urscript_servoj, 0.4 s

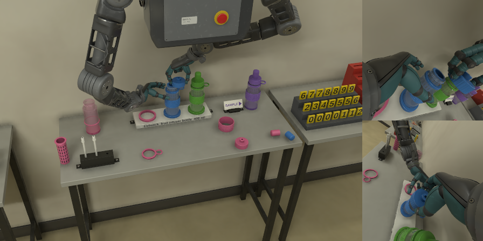R joints 31 42 -87 114 25 -39 11, 287 -18 234, 3 0 -100, 31 95 1, 52, tips 15 15 124, 24 81 125, 6 81 125, -10 43 56. L joints -12 22 -36 71 -25 31 108, 325 42 157, 2 -95 -31, -100 -2 0, 90, tips 16 6 124, 23 -99 125, 6 -99 125, -10 -40 66. Torso joints 738. Base. Camera -1210 346 1213, 76 -19 -62, -23 -97 1
servoj([0.5439, 0.7412, -1.5241, 1.9904, 0.4450, -0.6740, 0.1883]) # right
rq_move(117) # right
set_thumb([0.015, 0.015, 0.124]) # right
set_index([0.024, 0.081, 0.125]) # right
set_middle([0.006, 0.081, 0.125]) # right
set_ring([-0.010, 0.043, 0.056]) # right
servoj([-0.2027, 0.3833, -0.6276, 1.2415, -0.4290, 0.5453, 1.8845]) # left
rq_move(15) # left
set_thumb([0.016, 0.006, 0.124]) # left
set_index([0.023, -0.099, 0.125]) # left
set_middle([0.006, -0.099, 0.125]) # left
set_ring([-0.010, -0.040, 0.066]) # left
set_torso([0.738])
set_base([0.000, 0.000, 0.0000])

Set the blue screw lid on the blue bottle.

servoj([0.6358, 0.6385, -1.5439, 1.8436, 0.6157, -0.6372, 0.0903]) # right
rq_move(156) # right
set_thumb([0.019, 0.055, 0.112]) # right
set_index([0.022, 0.063, 0.122]) # right
set_middle([0.006, 0.061, 0.119]) # right
set_ring([-0.010, 0.043, 0.057]) # right
servoj([-0.1722, 0.2994, -0.6450, 1.1660, -0.4340, 0.5345, 1.8402]) # left
rq_move(53) # left
set_thumb([0.015, -0.002, 0.124]) # left
set_index([0.023, -0.092, 0.126]) # left
set_middle([0.006, -0.092, 0.125]) # left
set_ring([-0.010, -0.040, 0.065]) # left
set_base([0.000, 0.000, -0.0003])
